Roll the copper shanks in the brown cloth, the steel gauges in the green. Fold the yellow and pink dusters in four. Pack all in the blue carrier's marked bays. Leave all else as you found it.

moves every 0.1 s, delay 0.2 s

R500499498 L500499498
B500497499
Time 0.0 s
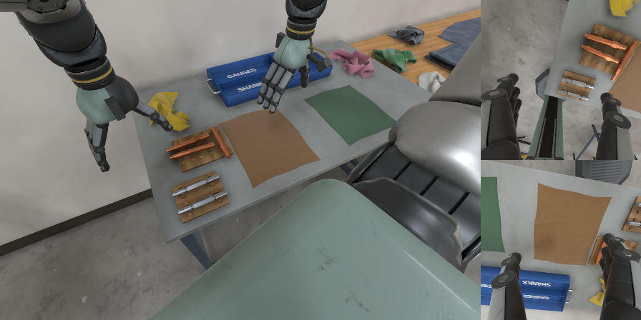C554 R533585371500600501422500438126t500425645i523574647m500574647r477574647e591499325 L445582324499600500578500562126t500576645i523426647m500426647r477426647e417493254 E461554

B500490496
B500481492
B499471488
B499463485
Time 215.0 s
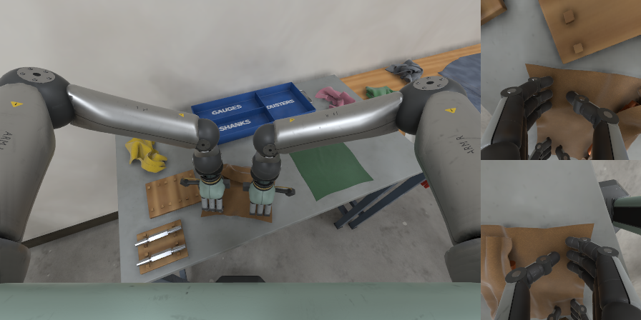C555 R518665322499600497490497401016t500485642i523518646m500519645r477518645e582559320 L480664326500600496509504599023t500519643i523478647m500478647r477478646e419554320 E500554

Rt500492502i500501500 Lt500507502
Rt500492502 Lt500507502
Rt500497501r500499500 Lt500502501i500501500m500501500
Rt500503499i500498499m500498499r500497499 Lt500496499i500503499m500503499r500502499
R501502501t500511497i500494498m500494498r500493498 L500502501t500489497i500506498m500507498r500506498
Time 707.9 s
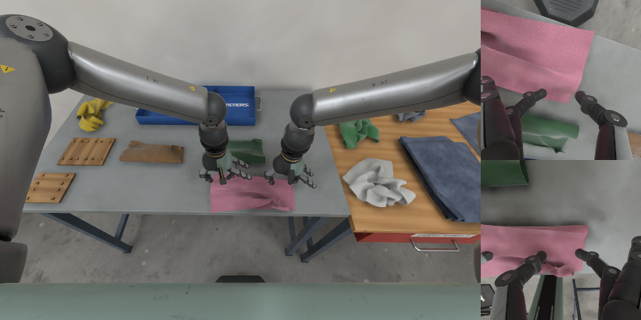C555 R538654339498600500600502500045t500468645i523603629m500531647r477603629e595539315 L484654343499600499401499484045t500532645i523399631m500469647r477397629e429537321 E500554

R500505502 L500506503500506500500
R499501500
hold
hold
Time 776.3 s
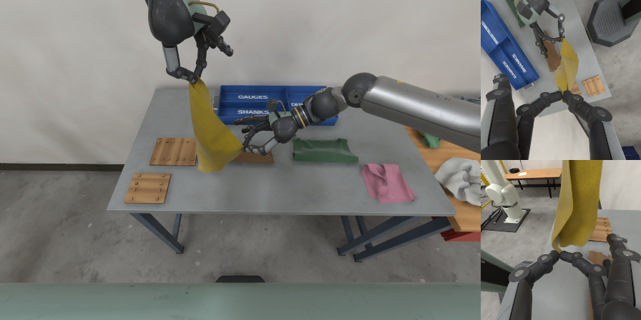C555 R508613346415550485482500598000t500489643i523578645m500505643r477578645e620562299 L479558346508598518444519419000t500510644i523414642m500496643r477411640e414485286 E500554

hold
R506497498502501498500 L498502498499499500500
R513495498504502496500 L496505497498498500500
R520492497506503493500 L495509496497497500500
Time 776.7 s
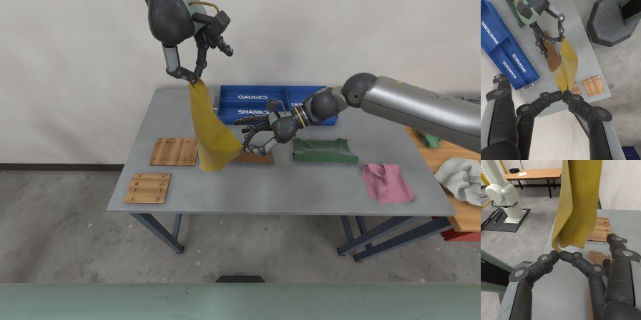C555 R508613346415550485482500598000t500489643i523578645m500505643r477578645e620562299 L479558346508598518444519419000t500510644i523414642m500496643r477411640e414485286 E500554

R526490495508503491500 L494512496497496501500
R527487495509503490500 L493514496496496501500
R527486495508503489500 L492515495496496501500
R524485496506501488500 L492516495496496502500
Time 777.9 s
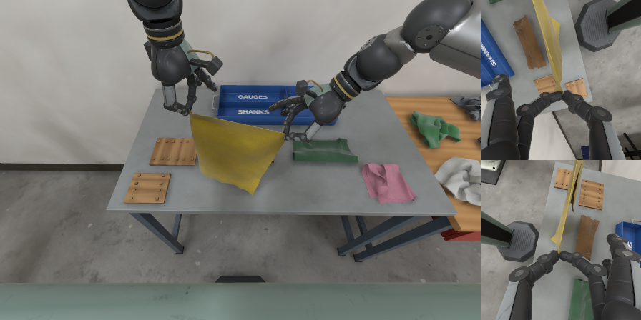C555 R534595342446584500479486597000t500489643i523578645m500505643r477578645e627539291 L471577343500600503459503409000t500510644i523413642m500496643r477411640e412492294 E500554

R500482496501497489500e482466505 L495510495
R500490497501498494500 L498505496
hold
hold
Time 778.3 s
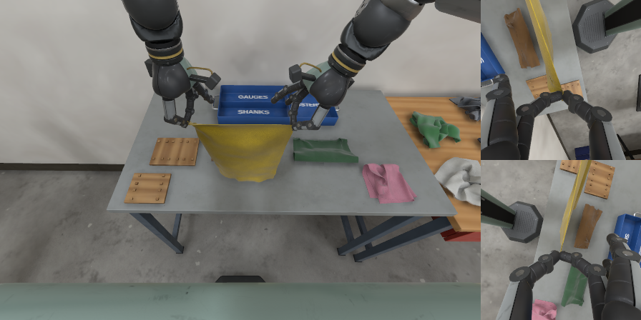C555 R535585340464593500471489595000t500490643i523578645m500504643r477578645e619523295 L469584340500600500462500407000t500510644i523413642m500496643r477411640e411495296 E500554

hold
hold
L499499499
L499499500
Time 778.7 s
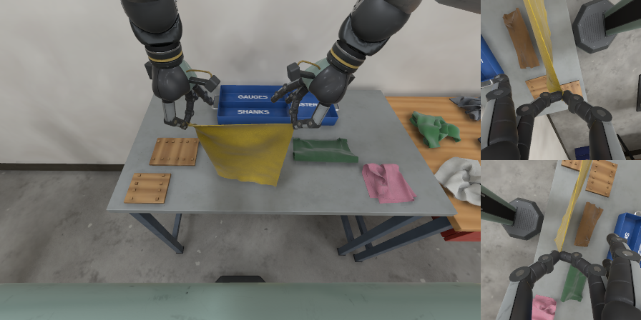C555 R535584340466594500471489595000t500490643i523578645m500504643r477578645e618521295 L469584340500600500462500407000t500510644i523413642m500496643r477411640e410495296 E500554

hold
hold
hold
hold
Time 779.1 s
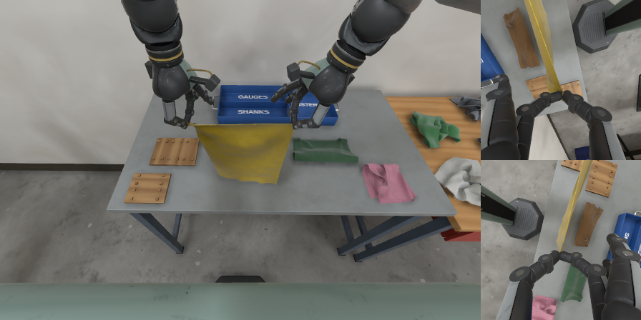C555 R535584340466594500471489595000t500490643i523578645m500504643r477578645e618521295 L469584340500600500462500407000t500510644i523413642m500496643r477411640e411495296 E500554

hold
hold
hold
hold
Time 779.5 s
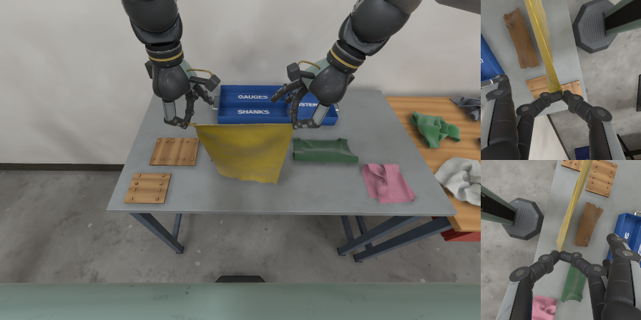C555 R535584340466594500471489595000t500490643i523578645m500504643r477578645e618521295 L469584340500600500462500407000t500510644i523413642m500496643r477411640e411495296 E500554

hold
hold
hold
hold
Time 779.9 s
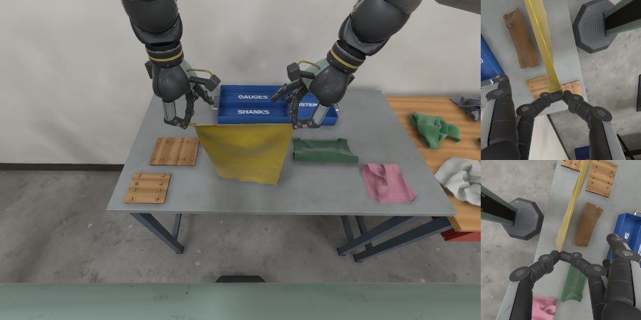C555 R535584340466594500471489595000t500490643i523578645m500504643r477578645e618521295 L469584340500600500462500407000t500510644i523413642m500496643r477411640e411495296 E500554

hold
hold
hold
hold
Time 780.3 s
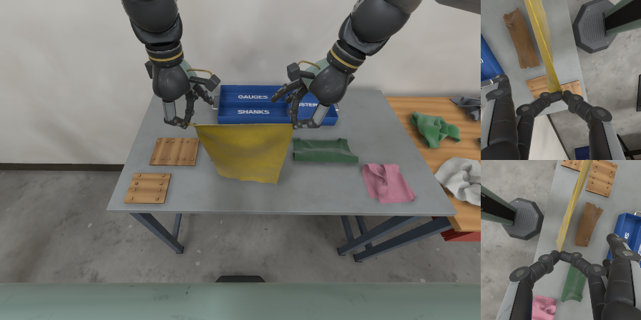C555 R535584340466594500471489595000t500490643i523578645m500504643r477578645e618521295 L469584340500600500462500407000t500510644i523413642m500496643r477411640e411495296 E500554

hold
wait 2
R498497499500500499500 L499503499500499497500
R496493500501499498500e493489501 L499506500500499493500
R494488501502499497500e490480499 L498511500500499489500
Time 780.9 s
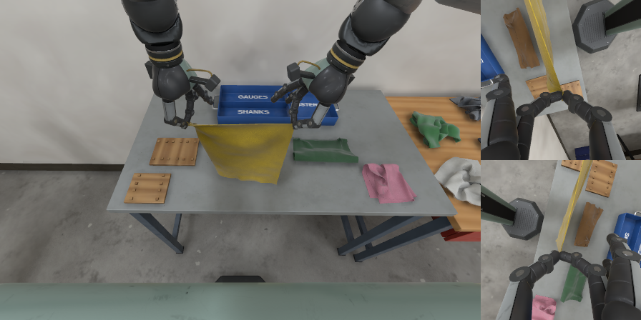C555 R535584340466594500471489595000t500490643i523578645m500504643r477578645e618521295 L469584341500600500462500407000t500510644i523413642m500496643r477411640e410495296 E500554

R492485501503498496500e486475499 L498515500500498486500
R491483501503498495500t500511495e482473499 L498518500500498483500
R491482502503498495500e480472498 L499519500500499482500t500488495
R492482502503498495500e481475498 L500518501500498483500
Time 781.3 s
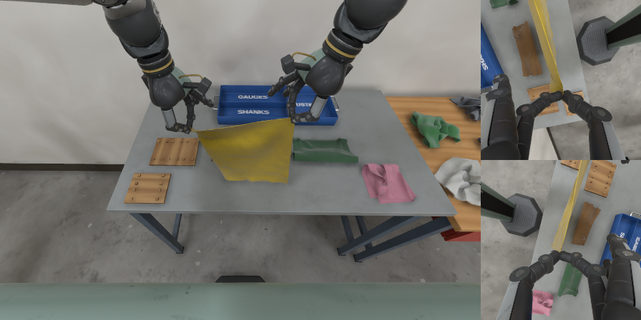C555 R532579341470595503468488594000t500490643i523578645m500504643r477578645e614514294 L470590341518598500465506406000t500510644i523413642m500496643r477411640e400502296 E500554

R494483502503498496500e483480499 L502517501499498484500m500515493
R495484501503498497500m500486494e485484499 L506517501499498485500t500488494
R495484502503498497500e484483497 L510517501499497486500m500516492
R495484502503498497500e483480495 L512517501499497486500
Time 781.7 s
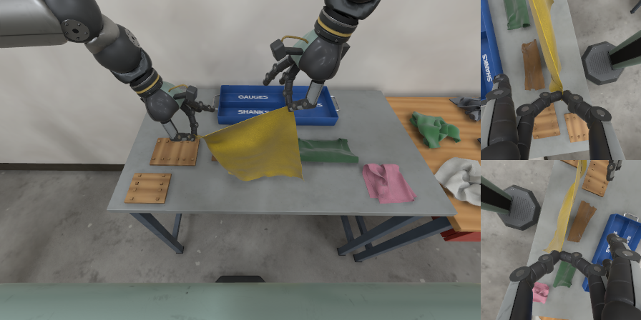C555 R530572343477597506464486592000t500491643i523578645m500504643r477578645e607503293 L471598342542591500470514406000t500509644i523413642m500496644r477411640e386516293 E500554

R494485501503498497500t500512495m500486493e484483495 L514516501499497486500
R494485501503498497500 L516516501499497486500t500488494
R495486501503498497500m500486493 L518516501498498486500
R495488501503499497500m500485492 L518513502497498486500
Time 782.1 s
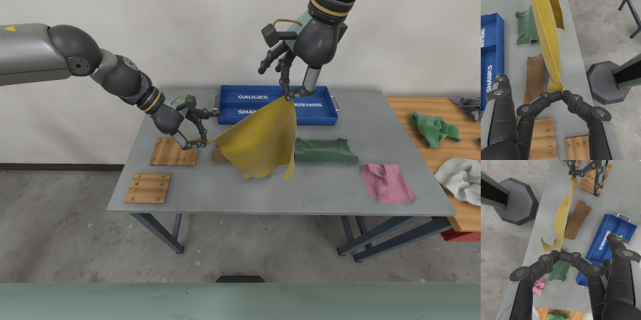C555 R527565344481598510460484590000t500490644i523578645m500504643r477578645e601495291 L477606343560580500477517404000t500509644i523413642m500496644r477411640e380527292 E500554

R495490501502499497500t500513494e485488497 L519512501496498486500e501521506
R496491501502499497500e485486495 L522512501494499486500
R496491501503499497500e486488495 L525511501492501485500
R495492501502499497500e486491497 L527510501491501485500
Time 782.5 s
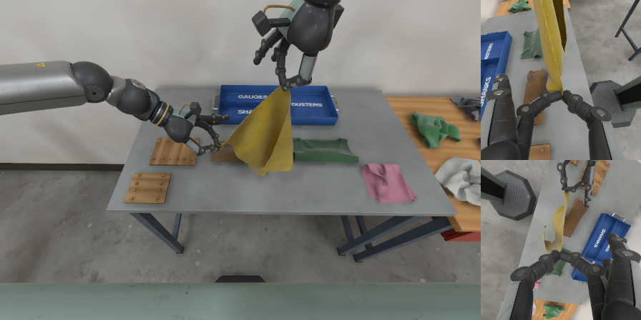C555 R524560345486598513458482589000t500491644i523578645m500504644r477578645e595490289 L485611344575566497483515403000t500509644i523413642m500496644r477411640e378537293 E500554

R495492501502499498500 L528511501491501485500
R496493501502499498500 L526509502492501486500
R497494500502499498500 L523508501492500487500
R498496499501499498500 L517504500495500491500
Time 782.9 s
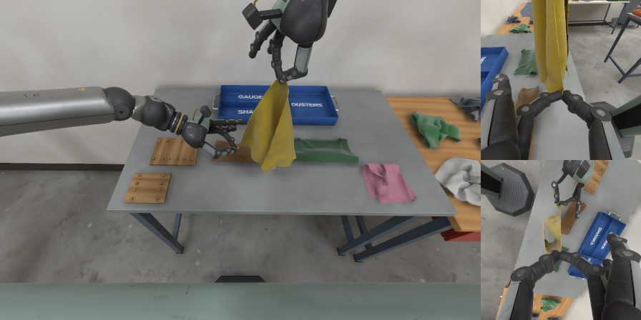C555 R522557346489598516456481588000t500491644i523578645m500504644r477578645e590486287 L497616345588547488483505402000t500509644i523413642m500496644r477411640e383549300 E500554

R499497498 L511502499497500494500
R500498498501500500500 L507501498
hold
L501499499500500500500
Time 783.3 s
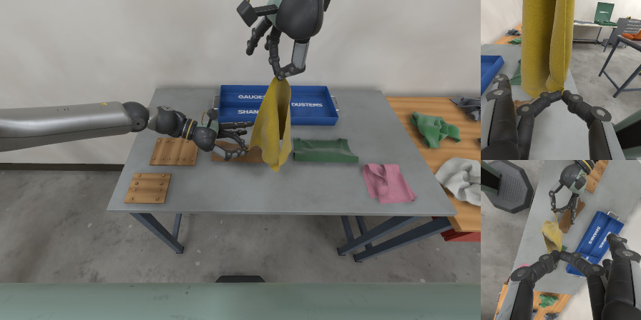C555 R521556346491598517454481587000t500491644i523578645m500504644r477578645e587484287 L504618346593534484483500401000t500509644i523413642m500496644r477411640e387558303 E500554

hold
hold
hold
R502499499
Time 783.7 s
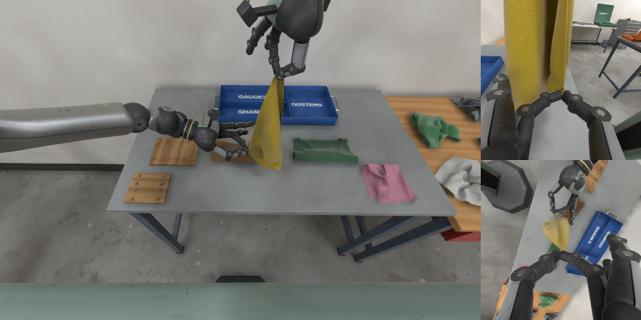C555 R521556346491598518455480587000t500491644i523578645m500504644r477578645e587484287 L504618346593534484483500401000t500509644i523413642m500496644r477411640e388559303 E500554

L502500498
R502499498
L501499499
hold
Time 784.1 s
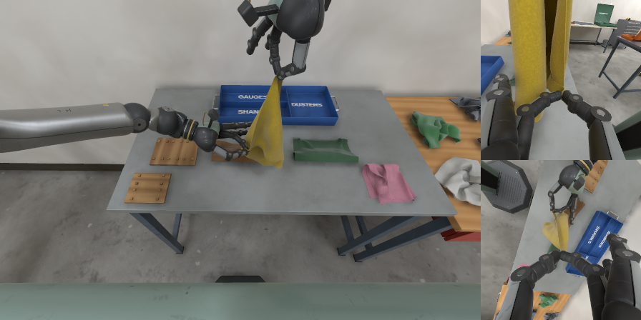C555 R521556347491598518454480587000t500491644i523578645m500504644r477578645e587484287 L504618345593534484483500401000t500509644i523413642m500496644r477411640e388559303 E500554

hold
hold
hold
hold
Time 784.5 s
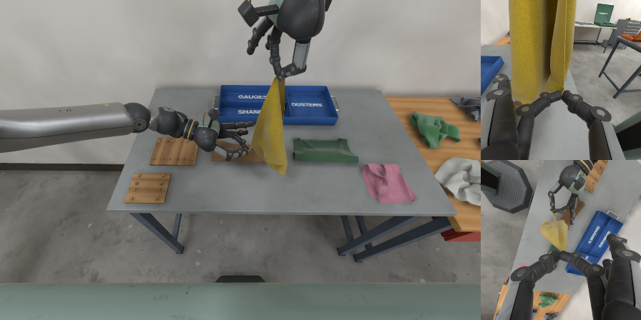C555 R521556346491598518455480587000t500491644i523578645m500504644r477578645e587484287 L504618346593534484483500401000t500509644i523413642m500496644r477411640e388559303 E500554

hold
hold
hold
hold
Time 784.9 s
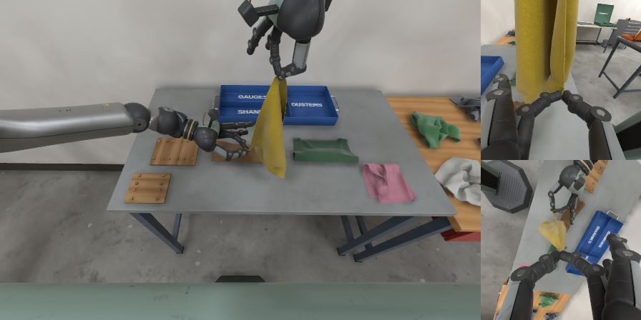C555 R521556346491598518455480587000t500491644i523578645m500504644r477578645e587484287 L504618346593534484483500401000t500509644i523413642m500496644r477411640e388559303 E500554

hold
hold
hold
hold
